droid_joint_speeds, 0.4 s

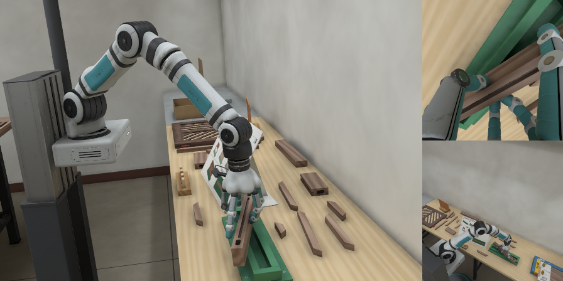R joints 36 48 85 3 45 -28, 564 -359 93, 5 1 -100, 98 -19 4, 22, tips 0 -20 146, 95 -31 142, 7 17 144, -7 17 145, -98 -32 141. Torso joints 738. Base. Camera 507 -1491 644, -2 96 -27, 100 0 -8

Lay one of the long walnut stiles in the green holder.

[0.03, -0.02, 0.04, 0.20, -0.10, -0.71, 0.95, 0.000, 0.000, 0.000, -0.002, 0.002, 0.001, 0.005, -0.003, 0.001, -0.004, 0.000, 0.000, 0.010, 0.003, 0.005, 0.000, 0.000, 0.000, 0.000]
